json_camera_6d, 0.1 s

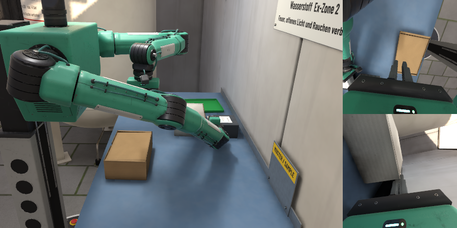R 189 33 1357, -4 -34 94, 4 -94 -34, 0. L -102 -14 1023, -2 92 39, -100 -3 2, 12. Base. Camera 647, 2 -92 -40
{"right": {"position": [0.189, 0.033, 1.357], "rotation": [-0.998, -0.021, -0.053, 0.038, -0.939, -0.342], "gripper": 0.000}, "left": {"position": [-0.102, -0.014, 1.023], "rotation": [-0.026, 0.386, -0.922, -0.999, -0.031, 0.016], "gripper": 0.012}, "base": [0.000, 0.000, 0.000]}

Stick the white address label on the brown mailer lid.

{"right": {"position": [0.188, 0.022, 1.352], "rotation": [-0.998, -0.021, -0.051, 0.037, -0.940, -0.339], "gripper": 0.000}, "left": {"position": [-0.102, -0.014, 1.023], "rotation": [-0.027, 0.386, -0.922, -0.999, -0.031, 0.016], "gripper": 0.012}, "base": [0.000, 0.000, 0.000]}
